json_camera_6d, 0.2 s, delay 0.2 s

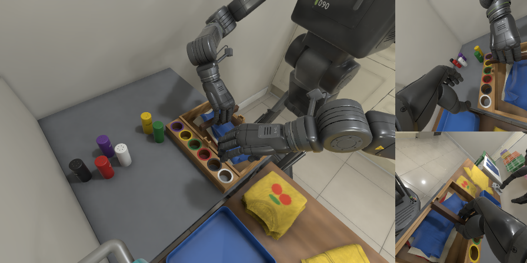R 76 -53 697, -8 61 78, 65 63 -43, 9, tips 16 37 123, 21 60 125, 5 61 124, -12 60 122, -28 60 110. L 101 53 501, -25 57 79, 94 35 4, 55, tips 15 -12 124, 21 -82 125, 4 -82 125, -13 -83 122, -27 -85 109. Base. Camera 608, 8 -62 -78
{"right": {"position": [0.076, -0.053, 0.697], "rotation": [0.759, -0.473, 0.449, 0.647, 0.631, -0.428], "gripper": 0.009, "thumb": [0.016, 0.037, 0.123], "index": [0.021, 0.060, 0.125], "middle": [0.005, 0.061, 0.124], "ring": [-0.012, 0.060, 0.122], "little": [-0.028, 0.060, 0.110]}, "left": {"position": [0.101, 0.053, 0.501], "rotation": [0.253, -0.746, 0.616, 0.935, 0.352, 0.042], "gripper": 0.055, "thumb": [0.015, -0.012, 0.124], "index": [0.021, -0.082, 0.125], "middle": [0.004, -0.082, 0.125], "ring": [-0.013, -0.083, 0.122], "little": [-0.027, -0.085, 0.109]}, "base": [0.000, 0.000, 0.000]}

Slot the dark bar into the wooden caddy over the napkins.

{"right": {"position": [0.098, -0.034, 0.690], "rotation": [0.758, -0.472, 0.450, 0.647, 0.631, -0.429], "gripper": 0.000, "thumb": [0.016, 0.053, 0.116], "index": [0.020, 0.048, 0.120], "middle": [0.004, 0.057, 0.123], "ring": [-0.012, 0.058, 0.121], "little": [-0.028, 0.059, 0.109]}, "left": {"position": [0.101, 0.053, 0.501], "rotation": [0.253, -0.746, 0.616, 0.935, 0.352, 0.042], "gripper": 0.056, "thumb": [0.015, -0.012, 0.124], "index": [0.021, -0.081, 0.125], "middle": [0.004, -0.082, 0.125], "ring": [-0.013, -0.082, 0.122], "little": [-0.027, -0.085, 0.109]}, "base": [0.000, 0.000, 0.000]}
